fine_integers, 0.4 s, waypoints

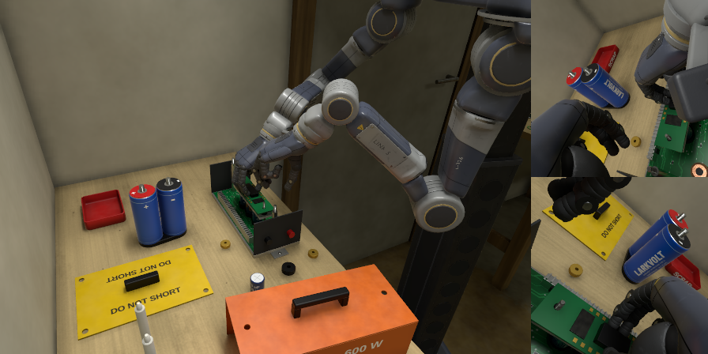R 460 -61 94, 0 0 -100, 95 31 0, 17, tips 15 32 124, 23 65 124, 6 64 125, -10 40 64, -21 39 58. L 420 66 188, 0 0 -100, -89 45 0, 32, tips 15 -24 124, 24 -70 125, 6 -70 125, -10 -40 66, -22 -39 59. Base. Camera 563 734 611, -15 -85 -51, -99 16 3
45967,-6068,9432,18496,25386,-65,1717,1532,3200,12382,2320,6451,12440,643,6383,12514,-1013,4016,6391,-2135,3900,5755,41970,6584,18751,-16398,26730,24,3189,1526,-2357,12445,2366,-7049,12499,629,-7044,12485,-955,-4036,6565,-2176,-3947,5933,0,0,0

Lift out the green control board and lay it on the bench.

45967,-6068,11932,18395,25420,-40,217,1761,5410,11477,2214,5539,12233,549,4993,11981,-1006,4010,5965,-2019,4000,5405,42047,6663,18760,-16400,26732,26,3141,1537,-2325,12451,2366,-7067,12502,623,-6964,12495,-957,-4057,6571,-2163,-3949,5942,-11,-9,2
